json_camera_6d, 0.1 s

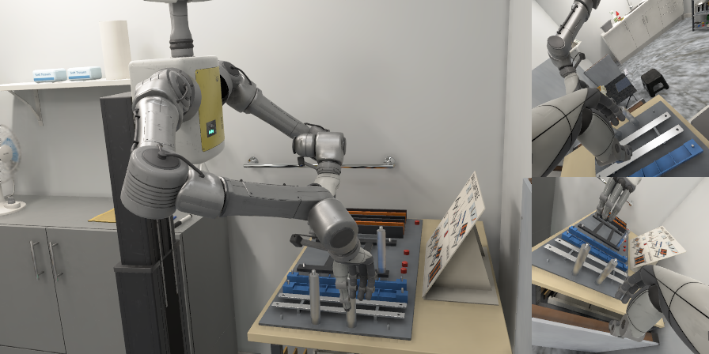R 186 264 1163, 7 97 23, 52 -23 82, 40, tips 14 23 134, 25 79 136, 7 79 135, -11 79 131. L 142 139 1421, 5 97 24, 29 -25 92, 45, tips 14 -20 134, 25 -81 135, 7 -82 136, -11 -82 131. Base. Camera 687, -6 -97 -23
{"right": {"position": [0.186, 0.264, 1.163], "rotation": [-0.849, -0.063, 0.525, 0.524, -0.232, 0.819], "gripper": 0.040, "thumb": [0.014, 0.023, 0.134], "index": [0.025, 0.079, 0.136], "middle": [0.007, 0.079, 0.135], "ring": [-0.011, 0.079, 0.131]}, "left": {"position": [0.142, 0.139, 1.421], "rotation": [-0.956, -0.025, 0.292, 0.289, -0.248, 0.925], "gripper": 0.045, "thumb": [0.014, -0.020, 0.134], "index": [0.025, -0.081, 0.135], "middle": [0.007, -0.082, 0.136], "ring": [-0.011, -0.082, 0.131]}, "base": [0.000, 0.000, 0.000]}

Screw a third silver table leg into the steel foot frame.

{"right": {"position": [0.170, 0.271, 1.146], "rotation": [-0.880, -0.059, 0.472, 0.472, -0.235, 0.850], "gripper": 0.040, "thumb": [0.014, 0.023, 0.134], "index": [0.024, 0.079, 0.136], "middle": [0.007, 0.079, 0.135], "ring": [-0.012, 0.079, 0.131]}, "left": {"position": [0.126, 0.178, 1.367], "rotation": [-0.985, 0.022, 0.172, 0.162, -0.239, 0.957], "gripper": 0.046, "thumb": [0.014, -0.020, 0.134], "index": [0.025, -0.081, 0.135], "middle": [0.007, -0.082, 0.136], "ring": [-0.011, -0.082, 0.131]}, "base": [0.000, 0.000, 0.000]}
